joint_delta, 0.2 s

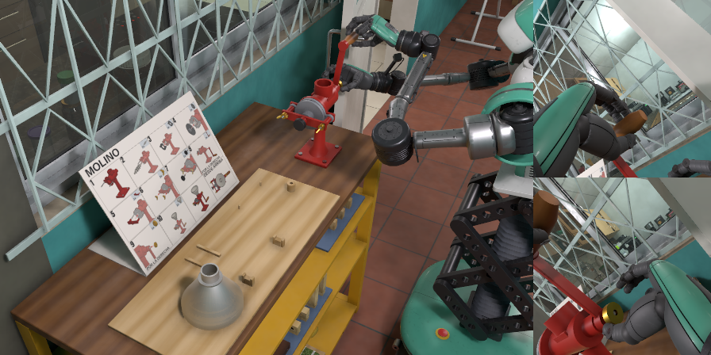R joints 49 35 -56 100 133 12 -4, 598 31 193, 26 96 0, 93 -25 27, 56, tips 17 9 125, 24 79 125, 7 80 126, -10 40 66, -22 39 59. L joints 79 22 -66 118 -16 -94 61, 561 8 339, 85 14 -51, -52 3 -85, 22, tips 16 -27 124, 24 -64 125, 7 -64 125, -10 -43 56, -22 -42 51. Torso joints 239. Base. Camera 17 1468 1024, 39 -68 -62, -87 -50 0

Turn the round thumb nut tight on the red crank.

R510503493500510505499485t501511500m500500500r500500500l500500500 L500500500499501500499485t501470488i497514495m499514493r500501500l501501501 B500500500
